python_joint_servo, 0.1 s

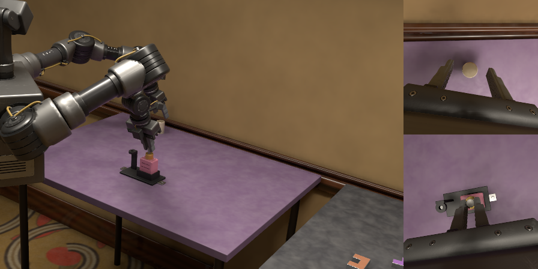R joints 118 -1 -118 103 -47 -3 -18, 534 49 124, 36 24 -90, 56 -83 0, 14. L joints 103 36 -122 57 -54 3 -47, 743 467 90, 45 14 -88, 29 -96 0, 66. Torso joints 621. Base. Camera -154 -1692 908, 42 83 -36, 90 -42 9
right.servo_j([2.067, -0.026, -2.065, 1.803, -0.825, -0.048, -0.318])
right.gripper.move(0.014)
left.servo_j([1.799, 0.620, -2.127, 0.997, -0.941, 0.060, -0.816])
left.gripper.move(0.066)
torso.move(0.621)
base.move(0.000, 0.000, 0.000)

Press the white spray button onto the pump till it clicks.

right.servo_j([2.041, -0.034, -2.079, 1.786, -0.818, -0.049, -0.332])
right.gripper.move(0.000)
left.servo_j([1.794, 0.611, -2.129, 0.977, -0.939, 0.071, -0.822])
torso.move(0.620)
